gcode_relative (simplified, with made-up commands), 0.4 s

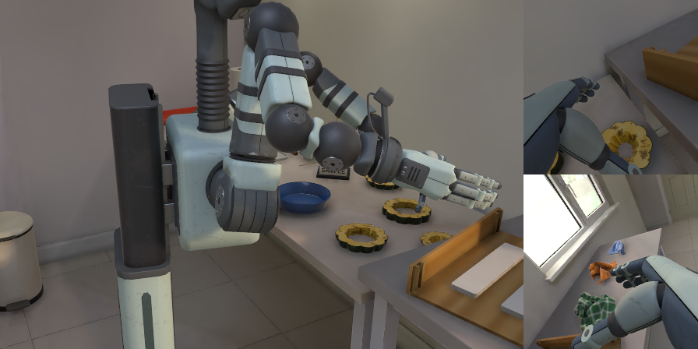R 356 -419 438, 92 31 -25, 29 -95 -13, 81, tips 13 -10 103, 18 89 104, 3 90 105, -11 90 102. L 643 65 131, 17 -47 -87, -96 -27 -4, 81, tips 13 31 89, 18 -110 90, 3 -110 91, -11 -111 88. Base. Camera -136 -1098 747, 24 90 -37, 97 -25 1

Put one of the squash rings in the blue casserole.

T2 G91 G1 X21.1 Y23.2 Z-0.4 A3.4 B2.4 C8.7 S80.6
